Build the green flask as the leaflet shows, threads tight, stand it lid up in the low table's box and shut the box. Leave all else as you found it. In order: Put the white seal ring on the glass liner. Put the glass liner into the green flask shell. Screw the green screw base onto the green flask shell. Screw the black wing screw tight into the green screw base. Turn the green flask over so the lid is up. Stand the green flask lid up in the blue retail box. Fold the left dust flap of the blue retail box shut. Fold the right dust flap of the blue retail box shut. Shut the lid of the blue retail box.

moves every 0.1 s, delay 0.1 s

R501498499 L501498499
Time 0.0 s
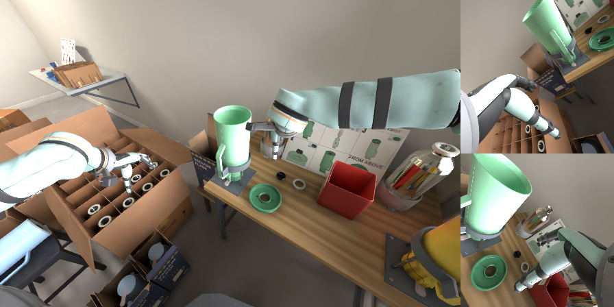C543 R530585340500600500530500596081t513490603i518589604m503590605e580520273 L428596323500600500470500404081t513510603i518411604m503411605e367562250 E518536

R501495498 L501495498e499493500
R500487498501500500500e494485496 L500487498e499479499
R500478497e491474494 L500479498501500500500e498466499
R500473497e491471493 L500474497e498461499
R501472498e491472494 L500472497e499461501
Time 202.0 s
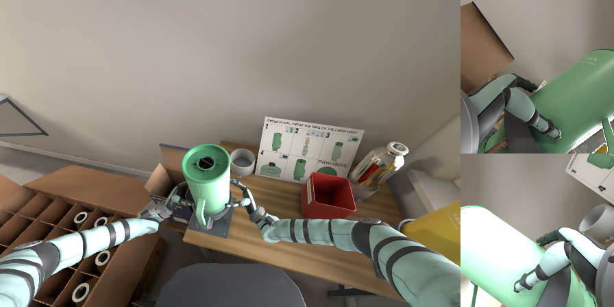C549 R496636318406465505507495600081t513490603i518585605m503590605e585607271 L466637319595469496497505400081t513511603i517415605m503410605e393604256 E500545

R491501500 L510499498i500498499
R492499499i500504499m500499500 L509499498i500497499m500501501
R493498498t497503501 Li500497499m500502501
Ri499503499m499497500 Lt499497501
Rt496505502m499496501 L505498498t498496501m500504501
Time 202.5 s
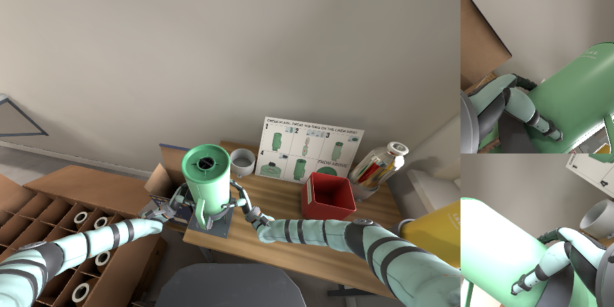C549 R493637318406466506508495600081t515485602i518590604m504593604e581609271 L468637319595469496497505400081t514514602i518410604m504407604e394605256 E500545

Rt495506502m498495501 Lt498495501i499500500m500505501
Rt495507502i499500500 Lt498495502
Rt495508502i499499500m498494502 Lt497494502i499501501m499506502
R496498499t494509502m498493502 L505498498t498494502i500504502m499504501
R494497499e495498504 L506497498t499491503i500506502
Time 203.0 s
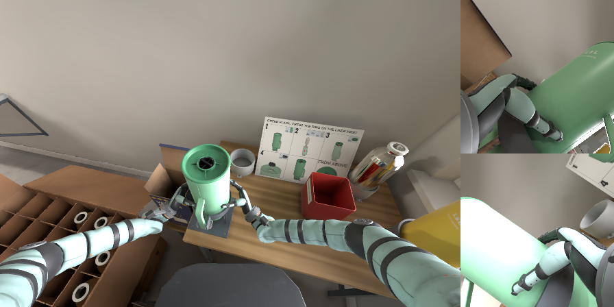C549 R493637318406466505508495600081t515486602i517591604m504593604e581609271 L469637319595469496497505400081t514514602i518409604m504407604e394605256 E500545

R493495499t497509503i500497502m499496501 L508496498
R492493499t498511503i500495502 L509493498
R491487499 L510487498
R491481498 L510482497
R491474498 L510476496501501500500t498491503
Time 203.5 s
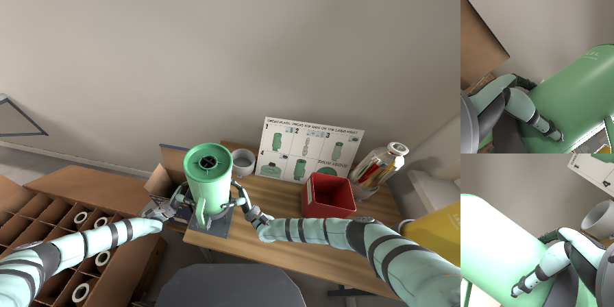C549 R492634318406466506508496600081t515484601i517590604m504593604e583607272 L469634319595469496497504400081t515515602i518411604m504407604e392603256 E500545

R491468498t498512504 L510470497t498492503i499503501
R491462498 L510464497m499503501
R491458498 L510460497t498492502
R492455498e510487508 L510457497
R492453498e509486509 L510454498t498489503i499505501m500505501
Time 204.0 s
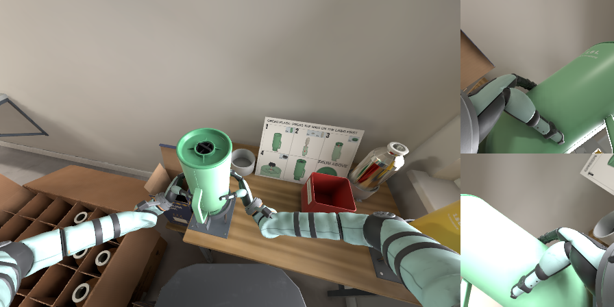C549 R492618318406466506508496600081t515483601i518590604m504593604e590603273 L469618319595470496497505400081t515517601i518410604m504406604e385597254 E500545

R492453499502499501500e507487509 L509454498t498488504
R492455499503499501500e505488508 L509456498503501499500
R492459499506500500500e502490509 L510460499506502499500
R493463500511500500500 L510464500510502499500
R494469502516500499500 L511470502515501499500
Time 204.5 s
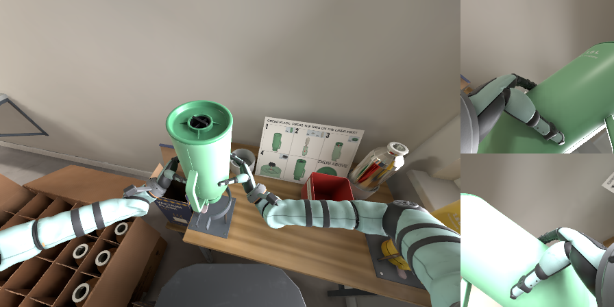C549 R492597318406466504508489599081t515482600i518590604m504594604e597594277 L470596320595469493496510401081t515517601i518410604m504407603e379588254 E500545

R495473504519501499500 L512475503519501498500i499505502
R496478504521501499500 L512479504521502498500
R496480504522501499500 L513481504522502499500
R496481504522501499500 L513482503522501498500
R497482503522501498500 L513483503522501498500
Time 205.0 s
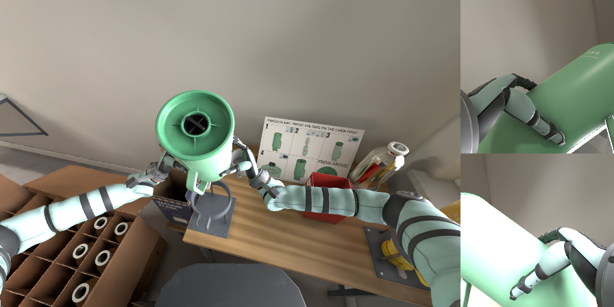C549 R493585321405469492509451587081t515481600i518590604m504593604e596590281 L472585323594472479495549413081t515518600i518410604m504407603e383588262 E500545

R498484503522501498500 L514485502522501498500
R498485503522501499500 L515486502522500498500
R498486502522500499500 L515487502522500498500
R499487502522500498500 L515489502522500498500
R499489502522501498500e491490511 L516490501522500498500
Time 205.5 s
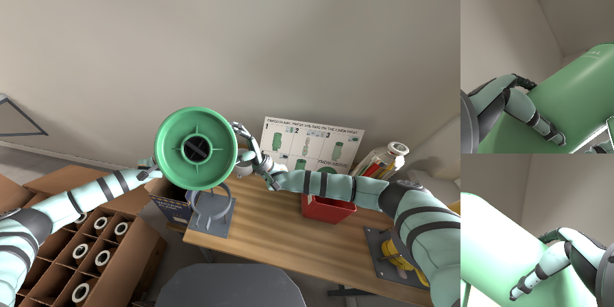C549 R496580323404477482507423563081t515480600i518590604m504593604e595586284 L474580325593480469496578437081t516519600i518411604m505408603e390590269 E500545

R500490502522501498500 L516491501522500498500
R500491501522500499500 L516492501522500497500
R501492501522500499500 L517494500521500497500
R501494501522500498500 L517495500521500498500
R502495501522500498500 L518496500522500498500
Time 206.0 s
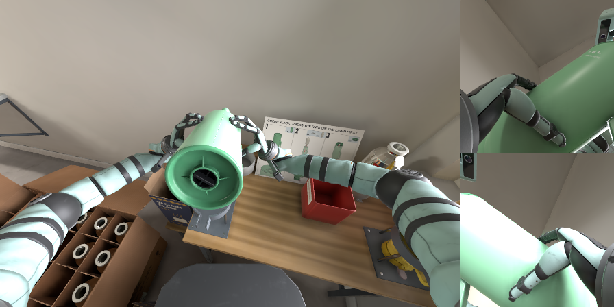C549 R500578325403490476504404526081t516480599i519590604m504593604e593581288 L479578327592491462499596473081t516520599i519411604m505408604e400591278 E500545

R502496501522500499500 L518497499522500497500
R502497500522499499500 L518498499522499497500
R503499500522499499500 L519499499522499498500
R503500500522499499500 L519500498521500498500
R503501500522499499500 L519502498521500498500
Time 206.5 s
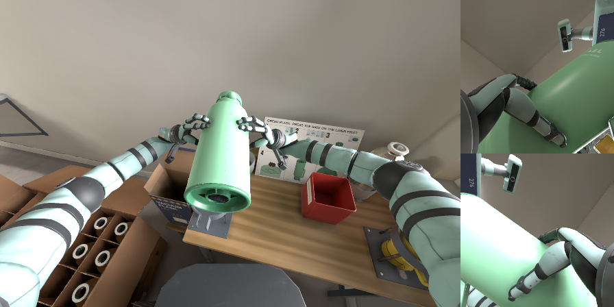C549 R505579327404504474500401485081t517480599i519590604m504593604e590577291 L484579328592504462502599514081t517521599i519411604m505408604e411588287 E500545

R504503499522499499500 L519504498522499498500
R505504499522499499500 L520505497522499497500
R505505499522498499500 L521505497522499497500
R506506499522498499500 L521507497522499498500
R506507499522498500500 L521508496522499498500
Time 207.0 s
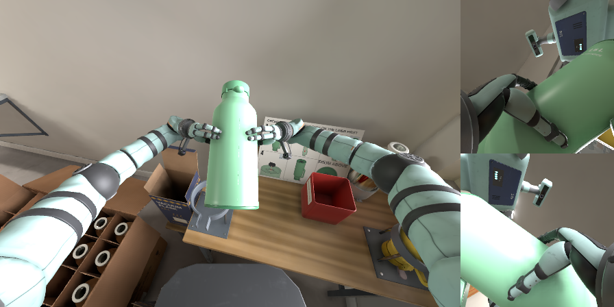C549 R512584328404519477497418443081t518479599i519590604m504592604e589573294 L492584329593517469504583556081t518522598i519410604m505408604e422582294 E500545

R506509498522498500500 L521509496522499498500
R506510498522498500500e496491505 L521511496522500498500
R507511498522498500500e496491505 L522512495522499499500
R508512498522497499500 L523513495522499499500
R508514497522497499500 L523514495522499498500
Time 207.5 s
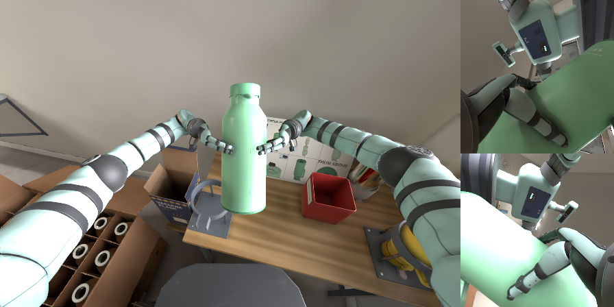C549 R520591329405527484498444417081t519479599i519590604m504592604e590569294 L499591330594526479503557582081t519522598i519410604m505408604e426579296 E500545

R508516497522497500500 L523516495522499499500
R509516497522497501500 L524517494522499499500
R509517497522497500500 L524518494522499499500
R509520497521497500500 L524520494522498499500
R508522497520496501500 L523521495520498499500
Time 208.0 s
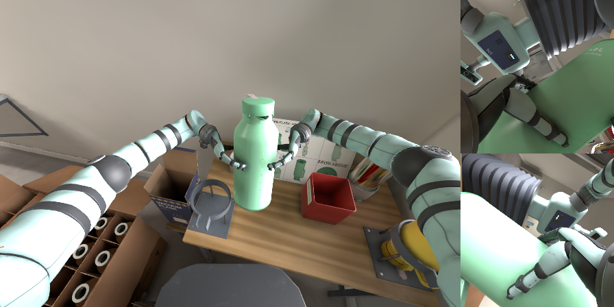C549 R530603329406534494501485401081t520480599i520591604m504593604e595567292 L509603329595531495500515599081t520522599i519410604m505407604e427580296 E500545

R505524498517497501500 L520524495517499499500
R501527498512498500500 L516528495513500500500
R497530497508498500500 L512531496508500500500
R494533497t493515505 L509533497
R492534498502499501500 L508534497
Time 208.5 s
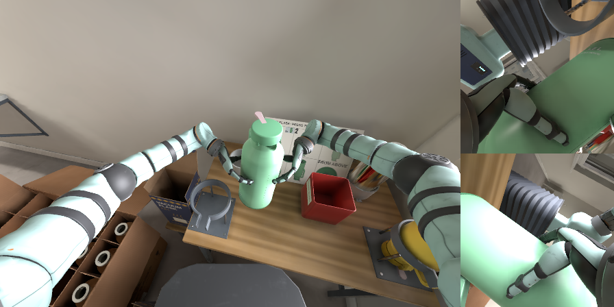C549 R534618330406535498504504400081t520480600i520591604m504593604e596570290 L514618329595532503498496600081t521521599i519409604m505407604e429585295 E500545

R491532498501499501500 L507532497
R491527497i498494502 L506527497
R491521497 L506522497
R491516497 L507515496
R491511498 L507510496
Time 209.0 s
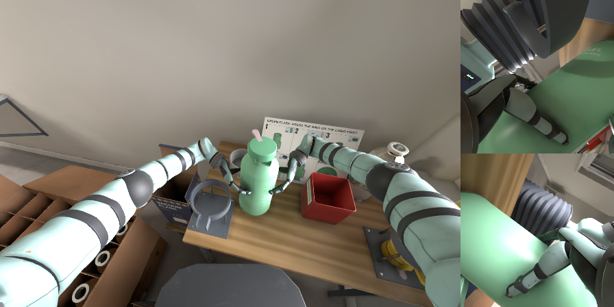C549 R534634330406534498504505400081t521480599i519591603m504593604e587579291 L514635329595531503498496600081t521521599i519409604m505407603e439589293 E500545

R491507497 L506506496
R491504497 L506504496
R490503498 L506503496
R490502499 L506502497
hold
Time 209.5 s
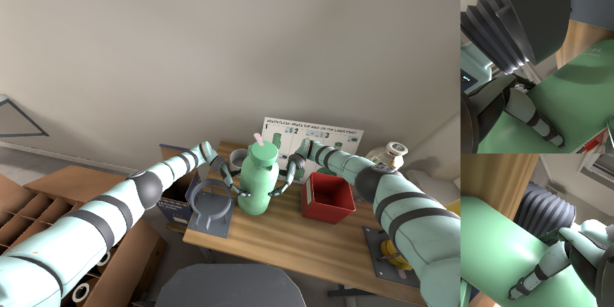C549 R535638331406534499503505400081t517480599i518591603m503594604e582582293 L514639330595531504498495600081t515521599i517409603m503406603e445589294 E500545

hold
hold
R496499498t499508503i500497501m501498500 L500499496t500492503i501503501m500503501
R503499499t501500500i500501500m500499500 L494499496t501500500i501500500m500501500
R506499499t500499499m500501499 L491499496t500502499i500498499m500499499
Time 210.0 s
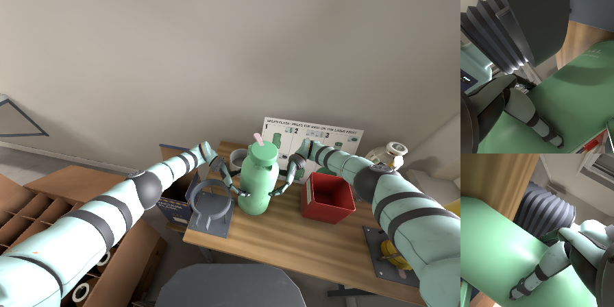C549 R535639330406534498503505400081t515481600i517590604m503594604e582582293 L513639330595531504498496600081t513520599i517410604m503407604e445589293 E500545

R507498498t501497498i500503498m500502499 L489498497501501500500i500496498m500497498
R509497497t500499499i500504498 L489497497t500503497i500492495m500494496
R510496497t499502501i500503498m501500500 L488497496t499501499i501491495m500495498
R512497497t498505502 L486497497t499498500i501492495m501498499
R514498498t498505502i500503498m500498500 L484498498t499497501i501494496
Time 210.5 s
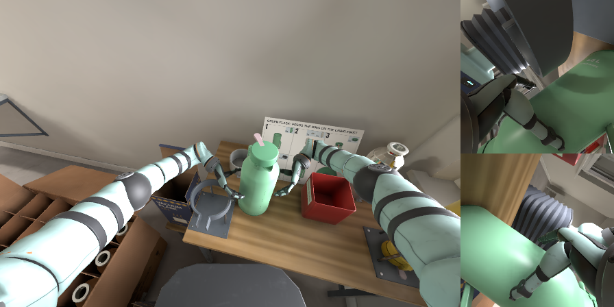C549 R541639330406534498504505400081t515481599i517590604m503595603e582582293 L508639329595531503499495600081t513522597i517406602m503402601e438590292 E500545

R515498498i500502498 L483498498
R515498498t499502501m500499500 L483498498
R513497498 L485498498t500499500
R509497497 L489498497
R504497497 L494498497
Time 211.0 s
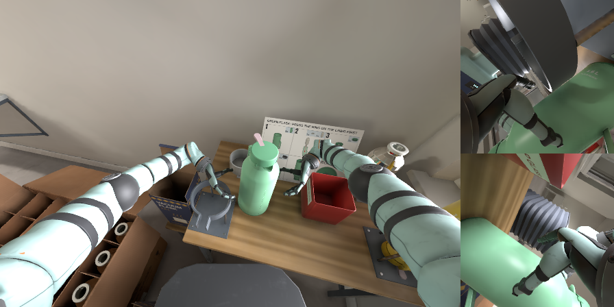C549 R549639331406534498504505400081t513485601i517589604m503593603e579583293 L499639328595531503499495600081t513519599i518404601m504402601e430590291 E500545

hold
hold
hold
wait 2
L499498498
L499497498
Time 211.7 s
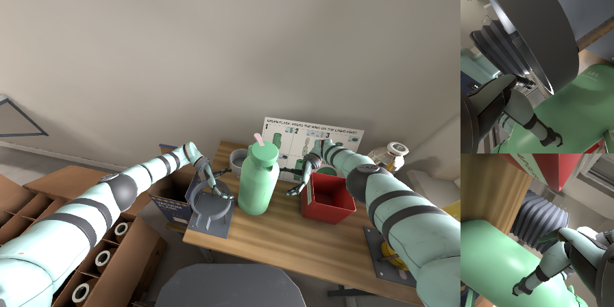C549 R550639331406534497505505400081t513486601i517589604m503593603e578583293 L499639328595531503499495600081t513518599i518404601m504402601e429590291 E500545

hold
L499498498
hold
hold
R503492497t500504502i501500500m500496502 L496492498
R507485497t500507502i500495501m500498500 L493485498500499500500
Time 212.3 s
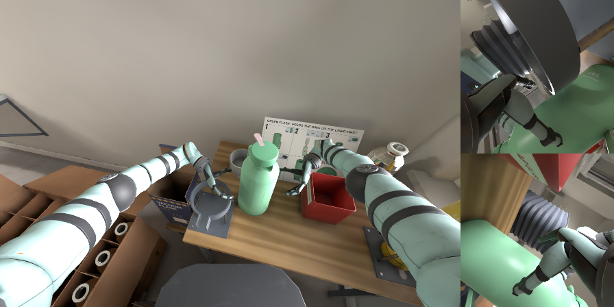C549 R550639330406534497505505400081t513486601i517589604m503593603e578583293 L498638328595531503499495600081t513518599i518404601m504402601e429590291 E500545

R510476498496502499500t500502501i501500500m500499501 L490477499500496499500
R511469499492505498500t500505501i500499500m500499500 L488471499499492498500
R509463501486509497500t500511502i500496501m500496501 L487468500498486497500
R505458503480512497500t499500500i500503499m500501500 L488467501497480496500
R500458504475515497500m500498501 L492469502496473494500
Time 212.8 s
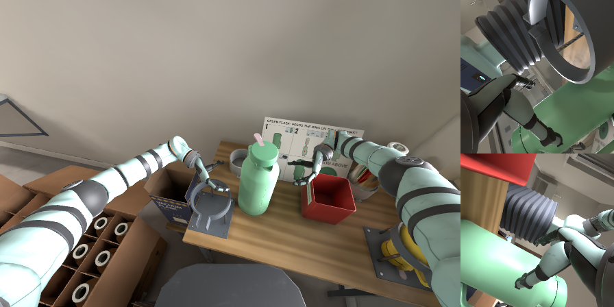C549 R556622333408538502492484402077t513496604i517581607m503589604e594572291 L492623329593529523477497597081t513518599i518403601m504402601e408591283 E500545

R496461505472517498500t500493499i500508498m500501501 L495471503495469493500i500498498
R494464506470517499500 L497472504494468492500i500498498
R494466507469517501500 L498472504492469491500i500498498e485520466
R493469508469517502500 L499473504491470491500
R492471509468516503500e513494491 L501474504491472491500
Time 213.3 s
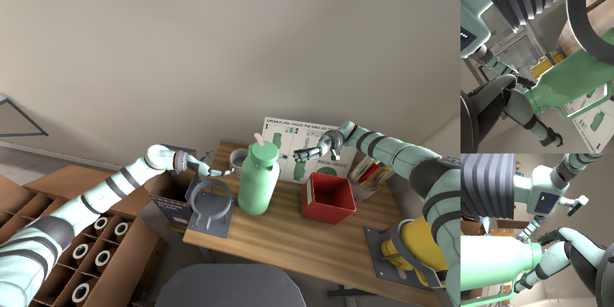C549 R554604337410543507465440427081t513489603i518589604m503590605e602569287 L490609333573524564432513572081t513518598i517404601m504402601e397598269 E500545

R491473509468516505500e513493492 L502476503491476491500
R490476510469516505500 L503478503491479491500
R490480509472513505500 L506479501493484492500
R491484508475511506500 L506481499494488493500e482432539
R491486508474511506500 L503483500493488493500e491431538
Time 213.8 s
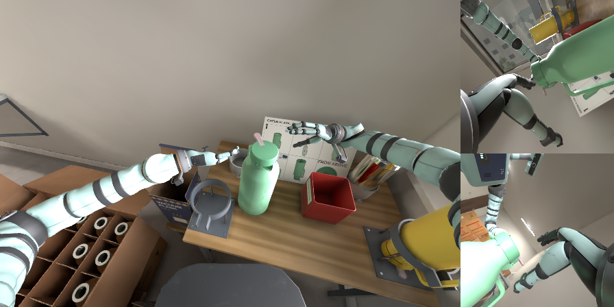C549 R549591342409541506459411482081t513489603i518589604m503590605e610565282 L492597336548527584414533538081t513518598i517405601m504402601e389591269 E500545

R489486509471511506500 L501482503490486493500e502454526
R487485510469511507500 L505480501489487493500
R485487510467511507500 L507478500487488493500
R484489511467510507500 L509476500484488493500
R483492511466509507500 L512475500482489493500
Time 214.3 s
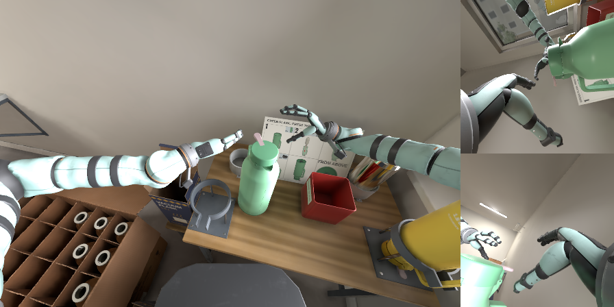C549 R542584348406533502471414542081t513489603i518589604m503590605e614560279 L494588337531540586414550508081t513518598i517404601m504402601e389566283 E500545

R483495512466508507500 L514474500480491494500
R482496512466506507500e496488507 L516474498478493496500e518463518
R482498511466505506500e493486510 L518475496477496498500
R481500511466504505500 L520476496476499500500
R481501511467502504500 L520479495477501502500
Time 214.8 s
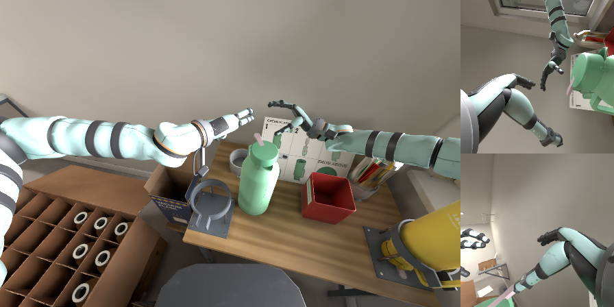C549 R532582354402520495487456589081t513489603i518589604m503590605e613554281 L502576336524570568419553475081t513518598i517404601m504402601e398549293 E500545

R482501510471501504500 L520481494478503504500
R485501507477501503500 L519484494479505505500
R490500504484501501500 L518486494481505506500
R494499502490501500500 L517488494483506507500
R497499500 L517489494485506508500
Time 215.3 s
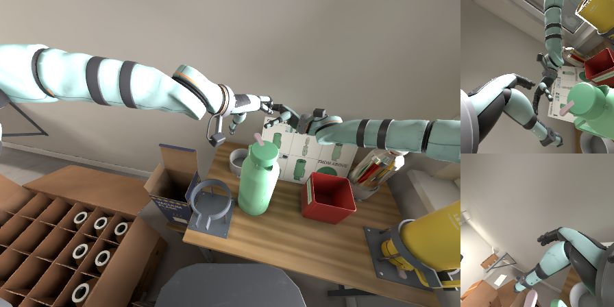C549 R525582359401511490490498599081t513489603i518589604m503590605e608547286 L513568333520592534412532464081t513518598i517404601m504402601e412523295 E500545

L516490495486506509500
L516491495486506509500
L515493494487507509500
L513494494489507508500
L510495495491506506500
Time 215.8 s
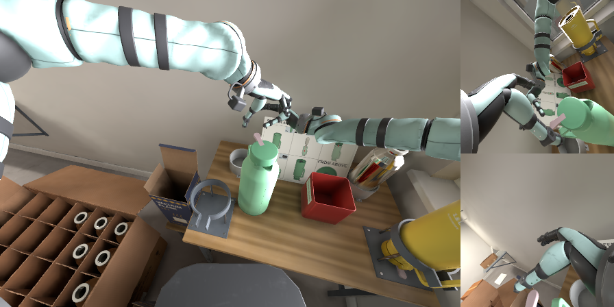C549 R524583359401511490490500600081t513489603i518589604m503590605e607546287 L522564330505600506405506471081t513518598i517404601m504402601e429513297 E500545

L507496495494504505500
L504497496497502503500
hold
hold
hold
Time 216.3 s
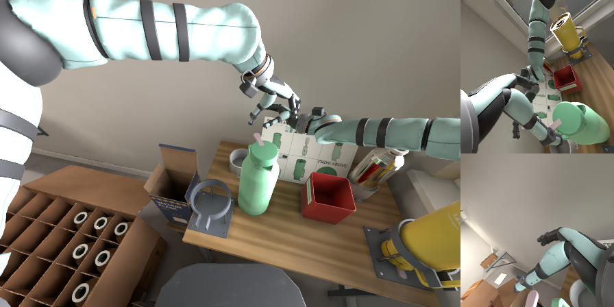C549 R524583359401511490490500600081t513489603i518589604m503590605e607546287 L525563329500600500403500475081t513518598i517403601m504402601e434514298 E500545

hold
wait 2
R498498498 L498499499
Li500499498
hold
Li500498498
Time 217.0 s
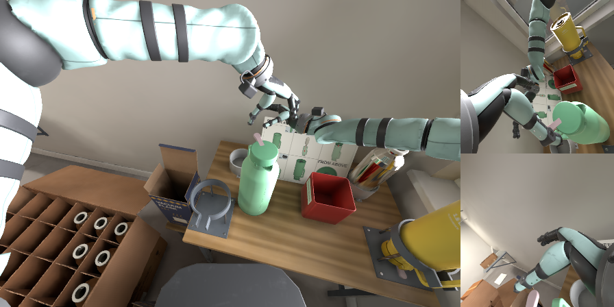C549 R524583359401511490490500600081t513489603i518589604m503590605e607546287 L524564329500600500403500475081t513518598i517403601m504402601e433515298 E500545

hold
R497499498
R493501497
R488504497
R483508496
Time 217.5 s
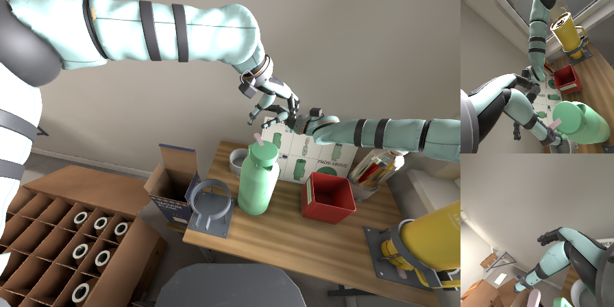C549 R521584358401511490490500599081t513489603i518589604m503590605e606548287 L524564329500600500403500475081t513518598i517404601m504402601e433515298 E500545

R480509496
R479510495
R481511496500500500500
R486512498
R490513501
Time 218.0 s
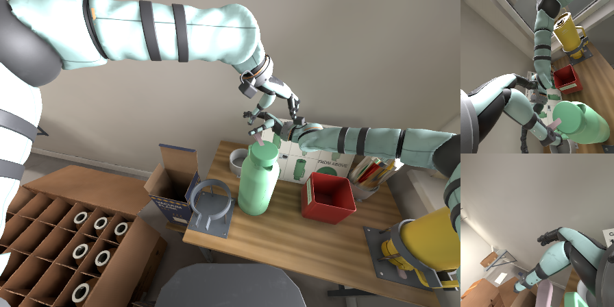C549 R512590357401510490490500599081t513489603i518589604m503590605e603554289 L525564329500600500403500475081t513518598i517404601m504402601e433515298 E500545

R491513504
R492513505
R494514505
R495516503t498500500
R497516501
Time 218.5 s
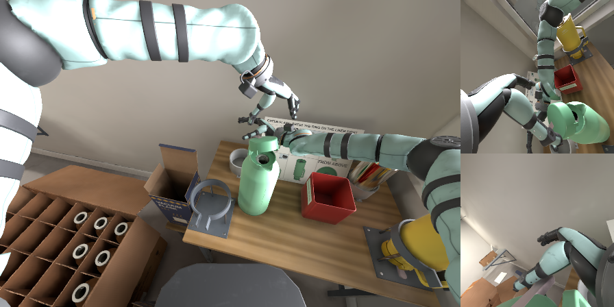C549 R509599360401510490490500599081t514490604i518589604m503590605e596562293 L525564329500600500403500475081t513518598i517404601m504402601e434514298 E500545

R500516498t497499500
R503516495
R503513494t498498499
R503509494
R502505495
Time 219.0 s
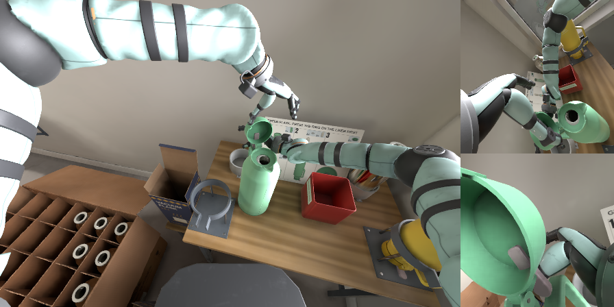C549 R509607359401510490490500599081t512491603i518589604m503590605e595566292 L525564329500600500403500475081t513518598i517404601m504402601e433514298 E500545

R501502497
Rt501498499
Rt501498499
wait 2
Rt501498499
R499498499 L499500498500499500500t500499501i501499499m500501501
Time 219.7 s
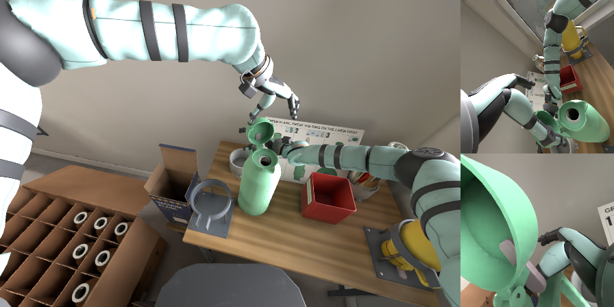C549 R510609358401510490490500599081t512490603i518589604m503590605e596568292 L525564329500600500403500475081t513518598i517403601m504402601e433514298 E500545

R496500502t501499500 L499505498500497500500e502497499
R495501506t501500500 L500512498500494500500
R499500510t501502501 L500523498500490500500i500499498
R508498512t501503501 L500531499500486500500
R522493512t500501501 L501535498500484500500i500498498
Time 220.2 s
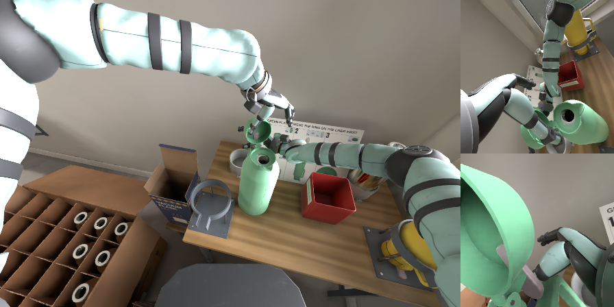C549 R510609362401510490490500599081t514490603i518589604m503590605e592568294 L525572329500600500407500463081t513518599i518406602m504403602e435513297 E500545

R533489510t499499500 L502536497500483500500
R538486509 L501535497500484500500i500497498e526491495
R537486507 L501533497500486500500i500497498
R527489504 L500530498501490500500i500497498
R516493503 L499525499501494500500i500497498
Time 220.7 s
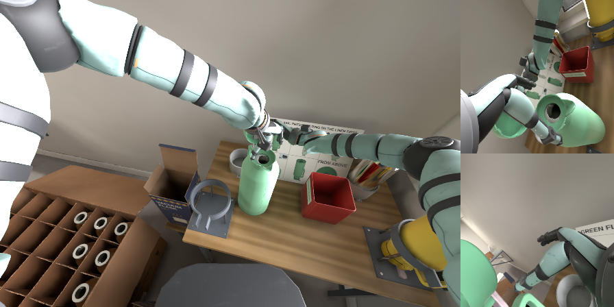C549 R528604368401510490490500600081t513490603i518589604m503590605e596561293 L526592328500600499421500438081t513517600i518407603m504403602e446509295 E500545

R505496501 L498521499i500497498
L498517499i500497498
L498512498i500497498
L499506498i500497498
L500502498i500497498
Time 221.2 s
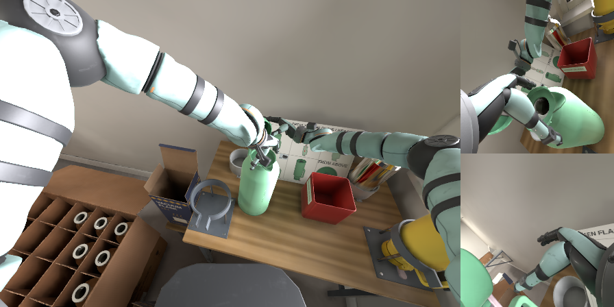C549 R531603368401511490490500599081t513490603i518589604m503590605e597560293 L526602328500600500424500435081t513517600i517407603m504403602e450514297 E500545

Li500497498
R499498499 Li500496498
hold
L498499499t500496502i500507502m500505502
Lt500495503i500509503m500506503
Lm500506503
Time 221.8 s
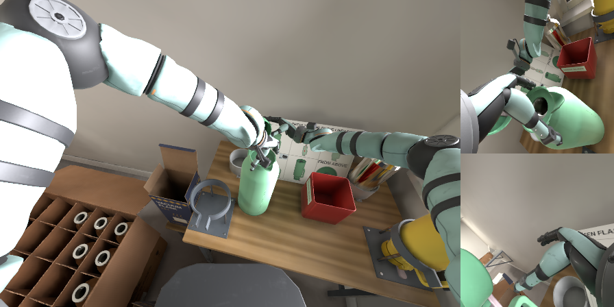C549 R531603369401510490490500599081t513490603i518589604m503590605e597560293 L526603328500600500424500435081t513516600i517411604m504405603e450515298 E500545

Lt500495502i501498499m500505502
Lt500494502i501496499m500505501
Lt500495502m500505501
Lm500505500
Lm500505500
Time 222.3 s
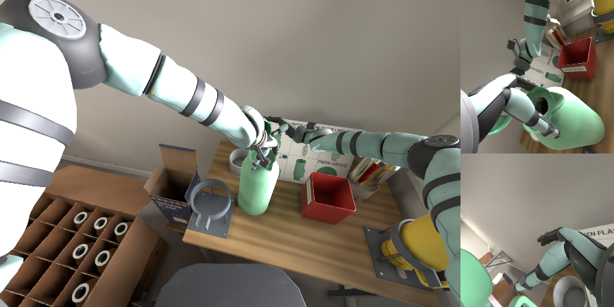C549 R531603369401510490490500599081t513490603i518589604m503590605e597560293 L526603328500600500424500435081t513509604i518412605m504413605e450515298 E500545

Lt500495501m499500500
Lm500499500
Lt500488502i499507502m500505500
Lt500473503i499518504m500512501
Lt501458498i499528503m500519500
Lt501457498i499527503m500519500
